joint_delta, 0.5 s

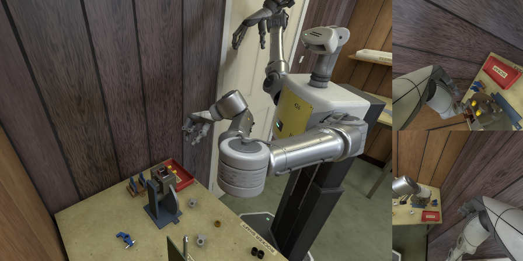R joints 28 131 36 116 -47 91 -129, 258 -221 653, 0 0 -100, 100 0 0, 104, tips 9 -10 133, 25 112 135, 7 113 135, -11 113 131. L joints 88 45 -82 141 38 -88 52, 527 13 335, 47 33 -82, -57 82 0, 9, tips 16 -32 134, 17 -68 135, 7 -47 80, -11 -43 71. Torso joints 781. Base. Camera 590 696 817, -10 -84 -53, -99 10 3

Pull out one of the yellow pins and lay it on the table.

R501499500501500501501500 L408535443440379587457501t500501500i500499500m500500499r500500500 B500500500
